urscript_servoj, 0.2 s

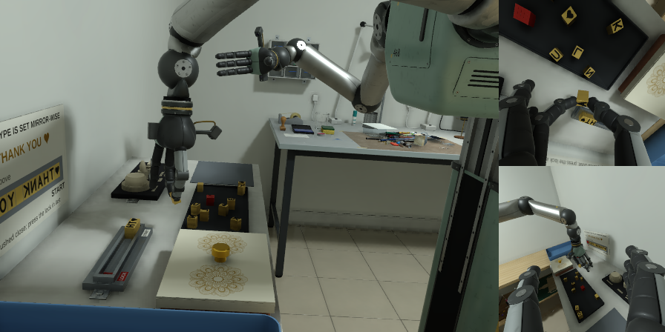R joints -15 48 40 120 -64 36 151, 455 -292 1124, 47 88 -7, 87 -47 -12, 126, tips 0 -75 145, 23 74 147, 0 74 147, -23 74 147. L joints 99 6 -118 74 -72 13 93, 584 69 882, 0 12 -99, -42 90 11, 13, tips 0 17 145, 23 -78 145, 0 -14 146, -23 -78 145. Torso joints 738. Base. Camera 474 819 1152, -5 -96 -27, -100 3 7
servoj([-0.2667, 0.8317, 0.6903, 2.0985, -1.1127, 0.6291, 2.6287]) # right
rq_move(0) # right
set_thumb([0.000, -0.075, 0.145]) # right
set_index([0.023, 0.074, 0.147]) # right
set_middle([0.000, 0.074, 0.147]) # right
set_ring([-0.023, 0.074, 0.147]) # right
servoj([1.7248, 0.1020, -2.0650, 1.2918, -1.2644, 0.2297, 1.6163]) # left
rq_move(229) # left
set_thumb([0.000, 0.017, 0.145]) # left
set_index([0.023, -0.078, 0.145]) # left
set_middle([0.000, -0.014, 0.146]) # left
set_ring([-0.023, -0.078, 0.145]) # left
set_torso([0.738])
set_base([0.000, 0.000, 0.0000])

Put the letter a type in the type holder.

servoj([1.7278, 0.0932, -2.1036, 1.2340, -1.2842, 0.2110, 1.9093]) # left
rq_move(254) # left
set_thumb([0.000, 0.008, 0.142]) # left
set_middle([0.000, -0.002, 0.141]) # left
set_ring([-0.023, -0.077, 0.145]) # left
set_base([0.000, 0.000, -0.0001])
